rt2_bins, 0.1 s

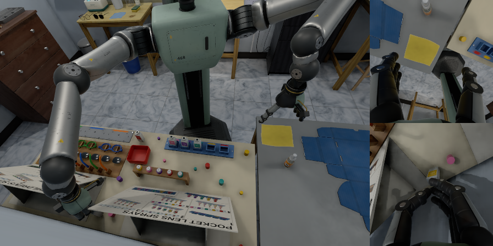R 660 -500 875, 2 -23 -97, 78 62 -13, 0, tips 0 -9 145, 23 4 147, 0 7 147, -23 4 147. L 445 301 945, 0 0 -100, 0 -100 0, 126, tips 0 76 145, 23 -74 147, 0 -74 147, -23 -74 147. Base. Camera 866 -66 1557, -61 -3 -79, 11 99 -12

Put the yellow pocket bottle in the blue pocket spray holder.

0 128 128 128 128 127 127 255 128 127 128 128 130 128 128 129 128 128 130 128 128 128 128 128 128 128 0 128 128 128 128 128 128 128 128 128 128 128 128 128 128 128
